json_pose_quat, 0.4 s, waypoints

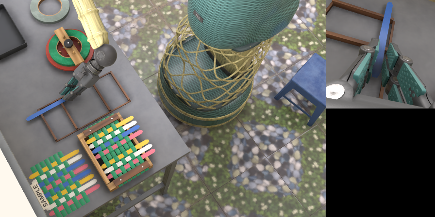R 822 -47 40, 79 -4 -61, -7 -100 -2, 16. Base. Camera 1064 710 1684, -29 -27 -92, -79 61 7
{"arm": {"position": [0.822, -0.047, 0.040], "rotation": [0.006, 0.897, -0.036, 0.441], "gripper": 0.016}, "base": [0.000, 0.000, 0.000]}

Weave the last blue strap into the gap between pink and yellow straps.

{"arm": {"position": [0.821, -0.046, 0.061], "gripper": 0.013}}
